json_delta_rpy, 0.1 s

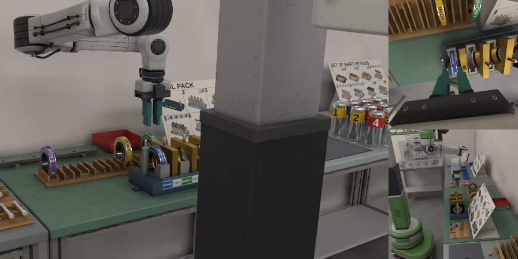R 581 -190 201, 0 0 -100, -1 -100 0, 22. Base. Camera -712 606 584, 78 -57 -26, -58 -81 5

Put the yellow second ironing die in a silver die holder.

{"arm": {"position": {"x": 25.8, "y": 1.2, "z": -3.5}, "rotation": {"roll": -0.1, "pitch": -0.1, "yaw": -0.4}, "grip": 0.34}}
